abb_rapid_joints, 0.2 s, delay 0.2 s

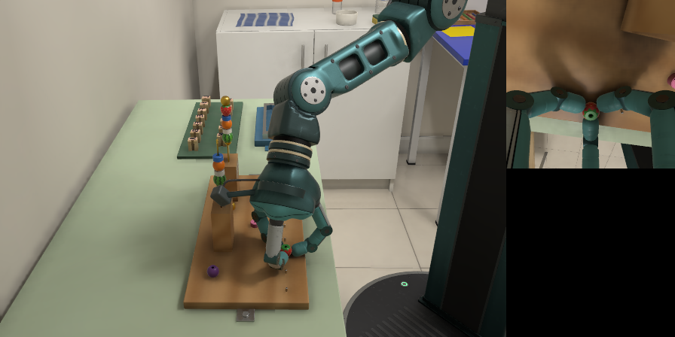R joints 2 24 51 32 -45 128, 552 22 14, 0 0 -100, -84 -55 0, 16, tips 0 -16 136, 14 8 136, -15 8 136. Torso joints 811. Base. Camera 927 484 504, -50 -71 -49, -81 58 -3
MoveAbsJ [2.2,23.7,51.1,31.6,-45.1,127.8], vmax, fine, tool0;
g_MoveTo 16.1;
Set_thumb [0.0,-15.5,136.0];
Set_index [14.4,8.3,136.3];
Set_middle [-14.5,8.4,136.2];
Set_torso [810.9];
Set_base [0.0,0.0,0.0];

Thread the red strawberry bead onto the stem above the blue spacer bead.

MoveAbsJ [2.2,23.8,51.0,31.6,-45.0,127.8], vmax, fine, tool0;
g_MoveTo 0.0;
Set_thumb [0.0,-12.8,134.0];
Set_index [9.1,5.4,132.9];
Set_middle [-9.8,5.5,132.8];
